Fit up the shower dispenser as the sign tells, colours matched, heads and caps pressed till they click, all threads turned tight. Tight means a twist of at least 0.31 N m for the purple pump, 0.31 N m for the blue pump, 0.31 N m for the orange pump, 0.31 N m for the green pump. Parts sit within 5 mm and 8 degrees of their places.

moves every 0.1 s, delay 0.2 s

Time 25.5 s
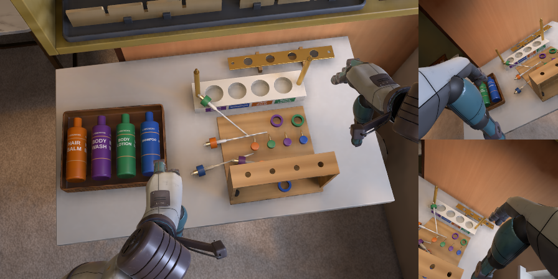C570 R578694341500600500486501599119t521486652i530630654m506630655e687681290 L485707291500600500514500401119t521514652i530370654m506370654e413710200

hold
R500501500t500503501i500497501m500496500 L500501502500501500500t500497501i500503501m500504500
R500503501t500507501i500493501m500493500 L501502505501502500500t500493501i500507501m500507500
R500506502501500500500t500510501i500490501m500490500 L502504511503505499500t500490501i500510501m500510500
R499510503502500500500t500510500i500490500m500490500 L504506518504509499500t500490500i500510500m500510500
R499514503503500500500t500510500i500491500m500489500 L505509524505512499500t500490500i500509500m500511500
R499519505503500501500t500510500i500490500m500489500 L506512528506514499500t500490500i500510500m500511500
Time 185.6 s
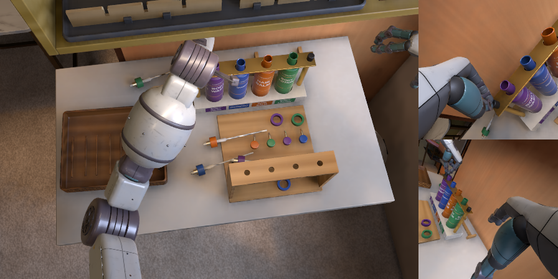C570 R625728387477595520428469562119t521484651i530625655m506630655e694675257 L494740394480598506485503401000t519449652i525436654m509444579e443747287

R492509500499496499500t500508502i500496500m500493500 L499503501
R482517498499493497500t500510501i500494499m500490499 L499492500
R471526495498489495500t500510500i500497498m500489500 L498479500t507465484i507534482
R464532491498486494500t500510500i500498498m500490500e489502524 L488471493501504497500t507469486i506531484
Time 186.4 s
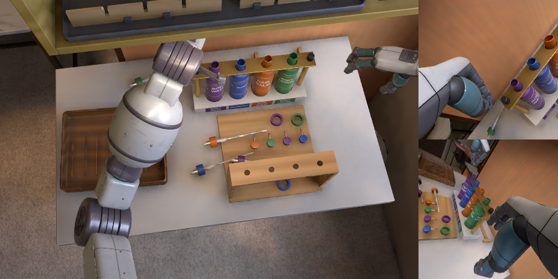C570 R607745383482598512412479542084t522506653i530612655m506610654e688678269 L485729388487599511475507403000t518447652i525436655m509444579e434747283

R461539490497484494500t500511500i500489500m500489500e479508532 L446499467507516489500
R461539490498485494500t500510500i500490500m500489500e478507532 L447501467506516490500t508470486i507531484m500499498
R461538490498485494500t500508500i500489500m500495500 L448501468506516490500t506477489i505524488m500499497
R461538489498486494500t500502500i500495500m500496500 L455503472505514491500t505484493i504517493m500499497
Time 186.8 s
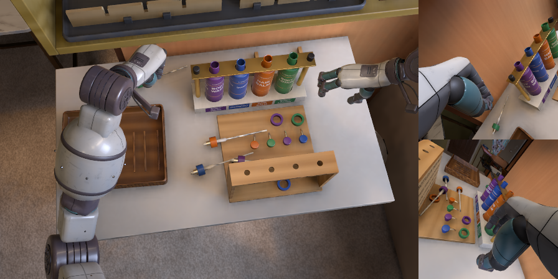C570 R591760378488599505403488522057t522519653i530598655m506595654e680682281 L464727376504598522457521412000t518447652i525436655m509444578e416754263

R461535491498487494500t500502500i500496500 L467501480503510493500t504492496i503509496m500499497
R468530493498489495500i500497500 L481501489501506496500t502499498i500502499m500499497
R478523495498492497500t500511498i500491498m500496499e482506518 L492502496t501503500i497498501m500500501
R489513497499496499500t500501500i501500500m500501500 L498502499m500502506
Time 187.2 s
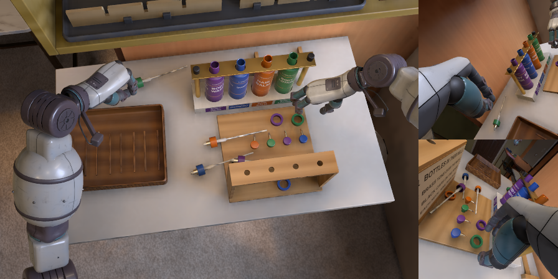C570 R578773374495600501400495505048t522523653i529592655m506592654e673686290 L451727367516595526447530421000t520448651i529436654m509443575e409756252

R495505498500498500500i500503500m500501500 L501500499500500500500m500502508
R499502499 Lt501494498i501506497m500502507
Lt502480492i503520491m500501504
L499501500t503476489i504523488m500500499
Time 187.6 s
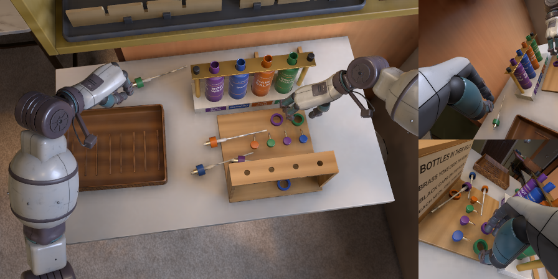C570 R573778373497600500400497499046t522525653i530591654m506591654e668688295 L450728367517595526446531422000t520451651i527435655m509445582e408756250

R500501500 Lt502486494i497513494m500500496
Lt503501500i496499500
R500501500 Lt506508503i500493503m500500497
R500506500 Lt504516505i498487505m500500513
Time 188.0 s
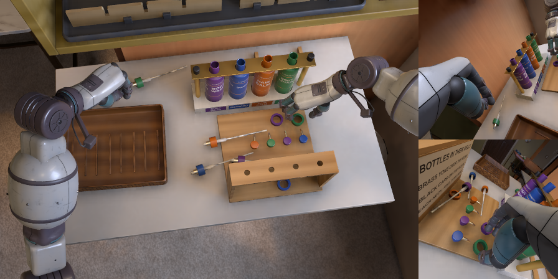C570 R573778373497600500400497499046t522525653i530592654m506591654e668688295 L450728367517595526446531422000t514440647i529444651m509445580e407756250

R500513499
R500519499
R500520500 Lt502505501i500499500
R500518500 Lt501502501
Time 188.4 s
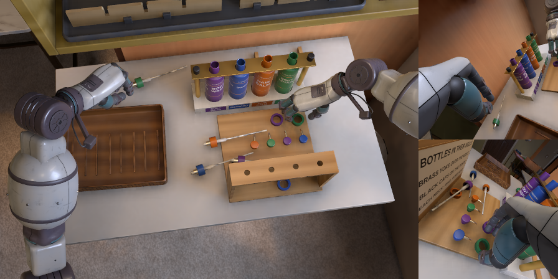C570 R573781373497600500400497499046t522525653i530592654m506591654e667689295 L450728367517595526446531422000t518454651i527432656m509446591e407756250

R499513500 Lt501501501i499502500
R499507500 Lt502498499i500507498
Re498497503 Lt503483494i502521492m500500497
Lt505471488i505532484m500501496
